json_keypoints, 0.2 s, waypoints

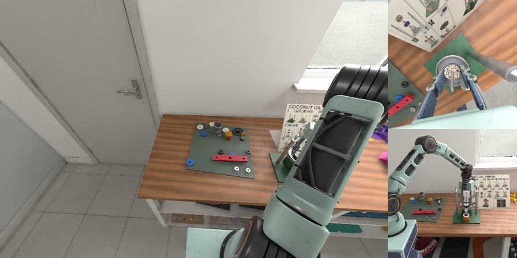R 472 -380 114, 0 0 -100, -44 -90 0, 44. Base. Camera 1 140 738, 70 4 -71, 6 -100 0
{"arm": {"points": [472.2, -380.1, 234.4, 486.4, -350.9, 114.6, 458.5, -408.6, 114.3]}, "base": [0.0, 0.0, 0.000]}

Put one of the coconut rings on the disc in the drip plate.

{"arm": {"points": [472.1, -380.0, 233.4, 488.6, -346.3, 113.6, 456.3, -413.2, 113.3]}, "base": [-0.1, -0.1, 0.000]}
